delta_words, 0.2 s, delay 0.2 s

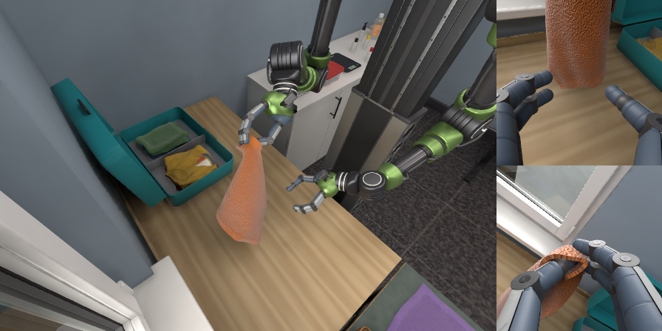R 12 426 432, -65 29 -70, -69 -60 39, 0, tips 0 -6 145, 12 2 147, -12 2 146. L 177 715 460, -86 47 -19, -22 0 98, 59, tips 0 39 146, 12 -38 147, -12 -37 147. Base. Camera 942, 3 77 64, 100 -3 0

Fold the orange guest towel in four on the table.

R left 1 near 2 tipnear 11 cw 9 tipright 14t500532478i500473483m500473483 L right 0 open 1t500500500i500499500m500500500 B500500500
